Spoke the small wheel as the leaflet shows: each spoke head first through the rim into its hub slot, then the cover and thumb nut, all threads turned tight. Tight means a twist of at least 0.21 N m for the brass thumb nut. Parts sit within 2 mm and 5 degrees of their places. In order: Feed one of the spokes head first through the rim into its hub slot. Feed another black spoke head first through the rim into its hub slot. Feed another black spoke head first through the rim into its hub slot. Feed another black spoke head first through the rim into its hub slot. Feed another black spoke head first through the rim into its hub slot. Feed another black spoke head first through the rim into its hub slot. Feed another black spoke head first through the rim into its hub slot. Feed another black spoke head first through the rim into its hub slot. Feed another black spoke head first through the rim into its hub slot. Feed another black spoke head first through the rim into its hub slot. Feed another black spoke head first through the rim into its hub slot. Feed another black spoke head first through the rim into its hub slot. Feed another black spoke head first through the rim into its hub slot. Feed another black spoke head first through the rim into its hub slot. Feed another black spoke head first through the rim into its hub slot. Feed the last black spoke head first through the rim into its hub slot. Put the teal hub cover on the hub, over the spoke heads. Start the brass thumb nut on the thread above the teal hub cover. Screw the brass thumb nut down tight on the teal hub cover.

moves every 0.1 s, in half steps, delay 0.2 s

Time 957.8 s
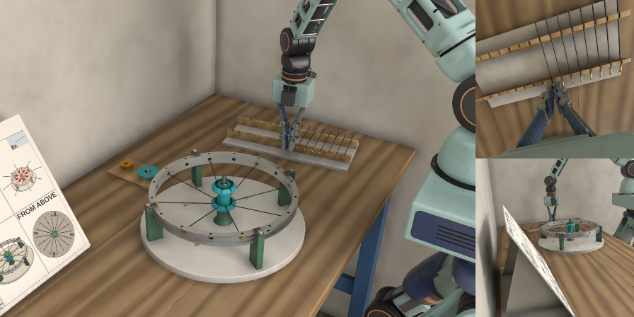C531 R539677568501600499593499463005e562540516

R500492500
R500482500500502500500
R496464499502512500500
R489450502504528499500
R481450502506550499500
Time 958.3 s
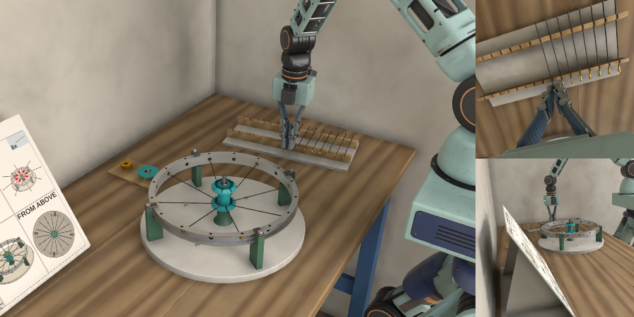C531 R539674568500600500592499461005e563537514

R473456502506570499500e468488450
R471462502508580502500e463494448
R469466501510582502500
R471470502509580504500
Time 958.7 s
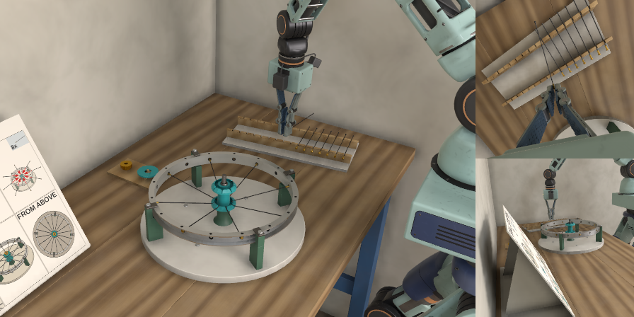C531 R535663568501600504567503426005e558534504

R470472504511582507500
R470474504510582509500
R469474501510580509500e467514454
R469476501510580510500e466516451
